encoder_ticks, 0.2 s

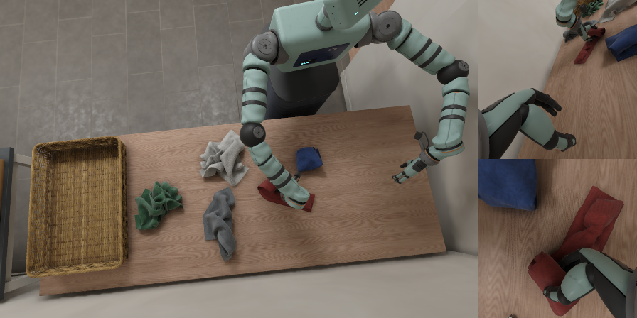R joints 90 41 -97 57 135 -106 26, 534 -261 37, -65 -53 -54, 42 35 -84, 21, tips 12 22 104, 18 56 105, 3 56 105. L joints 72 63 -52 83 114 -70 0, 608 226 150, 0 0 -100, -64 77 0, 46, tips 13 -10 105, 18 -69 106, 3 -69 106. Torso joints 211. Base. Camera 620 -420 1186, -19 3 -98, 22 98 -1
3077,2519,949,2698,3579,843,2347,21,12,22,104,18,56,105,3,56,105,2870,2767,1451,2996,3347,1250,2054,46,13,-10,105,18,-69,106,3,-69,106,211,0,0,2048

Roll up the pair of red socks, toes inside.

3079,2535,963,2721,3561,872,2341,26,13,20,104,18,59,105,3,59,105,2870,2767,1451,2996,3347,1250,2054,46,13,-10,104,18,-69,106,3,-69,105,211,0,0,2048
